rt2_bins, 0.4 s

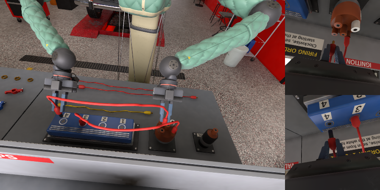R 961 -68 155, 71 16 -69, -23 97 -1, 22. L 882 362 188, 72 17 -67, -22 98 1, 16. Base. Camera 1222 322 642, -68 -13 -72, -28 96 10

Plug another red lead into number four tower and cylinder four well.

0 132 129 116 129 127 126 255 133 130 116 127 127 129 254 128 128 128
